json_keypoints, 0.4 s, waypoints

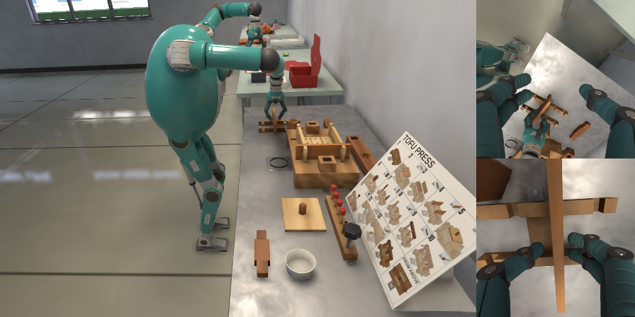R 402 45 805, -1 1 -100, -100 1 1, 29, tips 0 -23 145, 12 23 147, -12 23 146. L 310 332 1068, 0 0 -100, 86 51 0, 60, tips 0 39 146, 12 -38 147, -12 -38 147. Base. Camera 290 -1419 1418, -6 86 -51, 100 4 -5
{"right": {"points": [403.8, 43.7, 925.3, 427.2, 45.1, 805.0, 377.8, 45.7, 805.6], "thumb": [0.0, -23.5, 145.1], "index": [11.5, 23.0, 146.7], "middle": [-11.5, 23.0, 146.5]}, "left": {"points": [309.8, 332.6, 1187.6, 344.1, 353.0, 1067.6, 275.1, 311.9, 1067.7], "thumb": [0.0, 39.1, 145.8], "index": [11.5, -38.3, 146.5], "middle": [-11.5, -38.2, 147.0]}, "base": [0.0, 0.0, 0.000]}

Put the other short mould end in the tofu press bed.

{"right": {"points": [403.6, 43.7, 925.5, 421.7, 45.1, 805.3, 383.2, 45.5, 805.7], "thumb": [0.0, -18.1, 145.1], "index": [11.5, 16.4, 146.7], "middle": [-11.5, 16.7, 146.5]}, "left": {"points": [309.9, 332.7, 1187.3, 344.3, 353.1, 1067.2, 275.0, 311.9, 1067.4], "thumb": [0.0, 39.0, 145.8], "index": [11.5, -37.5, 147.2], "middle": [-11.5, -37.7, 147.1]}}
